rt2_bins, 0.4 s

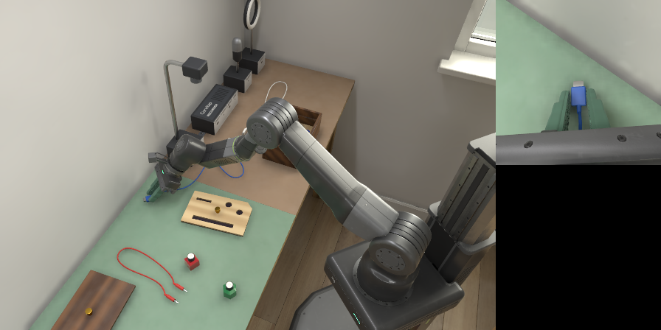R 578 -564 20, 66 -3 -75, -5 -100 0, 21. Base. Camera 629 373 1133, -26 -62 -74, -92 39 0

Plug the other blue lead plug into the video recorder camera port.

0 128 128 124 128 128 128 214 128 128 128
